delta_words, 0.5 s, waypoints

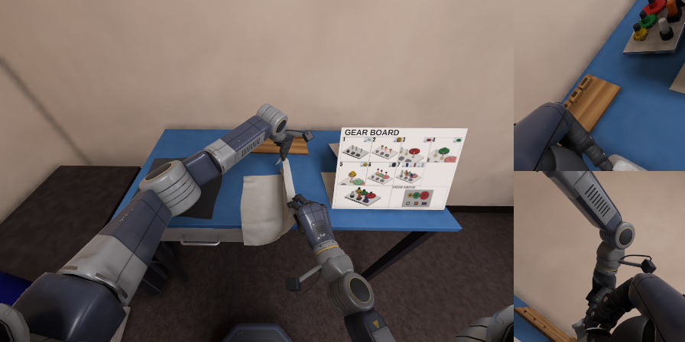R 104 478 317, -23 56 80, -16 -83 54, 0, tips 16 43 123, 24 54 125, 6 55 124, -10 43 56, -22 42 51. L 103 489 559, 0 100 0, -46 0 -89, 0, tips 19 -30 124, 18 -42 123, 6 -45 63, -10 -43 56, -22 -42 51. Base. Head 0 46. Camera 1478, 0 72 70, 100 0 0

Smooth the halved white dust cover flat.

R right 9 down 5 near 2 ccw 1t501509497i498493497m500496498r500500500l500500500 L right 3 down 1 away 2 tipaway 0 open 1t499482494i503515492m500500500r500500500l501501501
